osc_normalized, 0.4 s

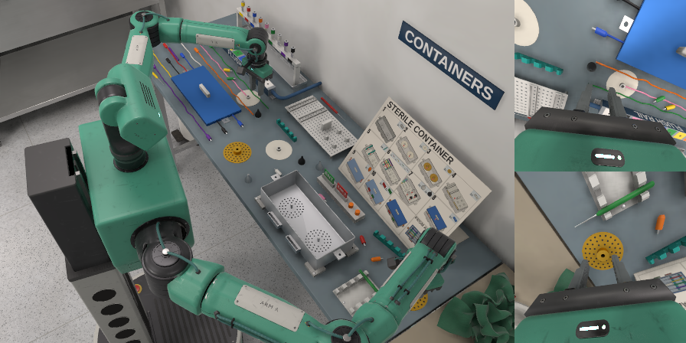R 686 -381 61, 1 -1 -100, 6 100 -1, 44. L 538 476 99, 0 -1 -100, -41 91 0, 30. Base. Camera 83 -794 1274, 21 60 -77, 94 -34 0

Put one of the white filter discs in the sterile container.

[0.000, 0.002, 0.001, 0.000, 0.000, 0.000, 0.20, -0.023, 0.391, -0.213, -0.002, 0.003, 0.079, 0.45, 0.000, 0.000, 0.000]
